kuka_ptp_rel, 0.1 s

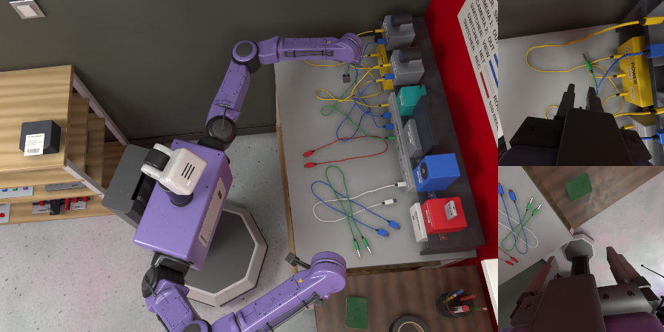R joints 139 26 66 82 90 121 -172, 489 -114 306, 0 0 -100, 0 -100 0, 94. L joints 71 96 117 85 -75 -115 118, 390 711 127, -1 42 -91, 100 4 1, 25. Torso joints 687. Base. Camera 422 -269 1528, -17 32 -93, 95 30 -7

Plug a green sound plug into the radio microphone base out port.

R: PTP_REL {A1 0.03, A2 0.05, A3 0.01, A4 0.07, A5 0.00, A6 -0.01, A7 0.03}
L: PTP_REL {A1 0.10, A2 -2.13, A3 -0.53, A4 -4.65, A5 -1.15, A6 0.75, A7 0.07}
